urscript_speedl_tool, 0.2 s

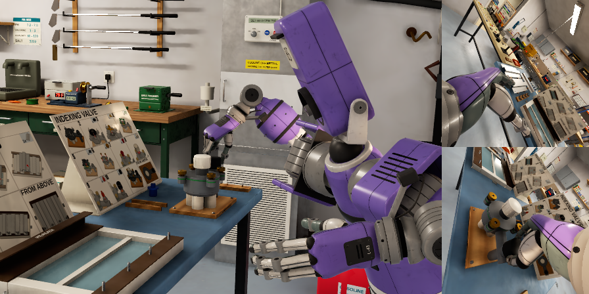R -7 369 1746, -13 98 18, -83 -1 -56, 22, tips 16 22 124, 16 74 125, 6 45 63, -10 43 55. L 104 292 845, -67 18 72, 70 -17 69, 96, tips 15 12 123, 21 -106 124, 4 -106 125, -13 -107 122. Base. Camera 1373, 1 18 98, 100 -3 0

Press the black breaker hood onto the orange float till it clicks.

speedl(in_tool([-0.008, 0.004, -0.040, 0.00, 0.00, 0.00]), a=5) # right
rq_move(235) # right
set_thumb([-0.018, 0.000, -0.001]) # right
set_index([0.000, 0.000, 0.000]) # right
set_middle([0.000, 0.000, 0.000]) # right
set_ring([0.000, 0.000, 0.000]) # right
speedl(in_tool([0.000, 0.000, 0.000, 0.00, 0.00, 0.00]), a=5) # left
rq_move(0) # left
set_thumb([0.000, 0.000, 0.000]) # left
set_index([0.000, 0.000, 0.000]) # left
set_middle([0.000, 0.000, 0.000]) # left
set_ring([0.000, 0.000, 0.000]) # left
set_base([0.000, 0.000, 0.00])
